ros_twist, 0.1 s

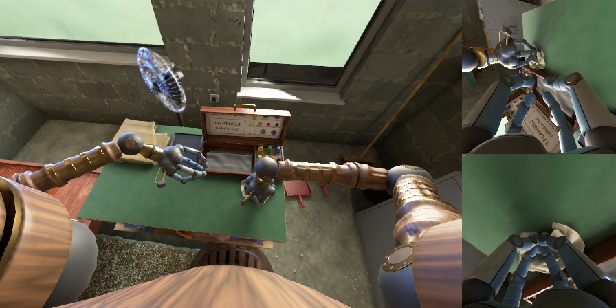R 402 -100 865, 0 0 -100, 100 9 0, 2, tips 0 -10 180, 8 0 179, 0 11 180, -14 0 180. L 440 156 1025, 0 -78 -62, -71 44 -55, 32, tips 0 26 178, 25 0 178, 0 -26 178, -26 0 179. Camera 102 5 1707, 53 4 -85, 7 -100 0

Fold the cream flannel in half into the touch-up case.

right_twist: {linear: {x: 0.003, y: 0.000, z: 0.016}, angular: {x: 0.00, y: 0.00, z: 0.00}}
right_gripper: {position: 0.000}
right_thumb: {thumb_x: 0.000, thumb_y: 0.000, thumb_z: 0.000}
right_index: {index_x: 0.000, index_y: 0.000, index_z: 0.000}
right_middle: {middle_x: 0.000, middle_y: 0.000, middle_z: 0.000}
right_ring: {ring_x: 0.000, ring_y: 0.000, ring_z: 0.000}
left_twist: {linear: {x: 0.000, y: 0.000, z: 0.000}, angular: {x: 0.00, y: 0.00, z: 0.00}}
left_gripper: {position: 0.032}
left_thumb: {thumb_x: 0.000, thumb_y: 0.000, thumb_z: 0.000}
left_index: {index_x: 0.000, index_y: 0.000, index_z: 0.000}
left_middle: {middle_x: 0.000, middle_y: 0.000, middle_z: 0.000}
left_ring: {ring_x: 0.000, ring_y: 0.000, ring_z: 0.000}
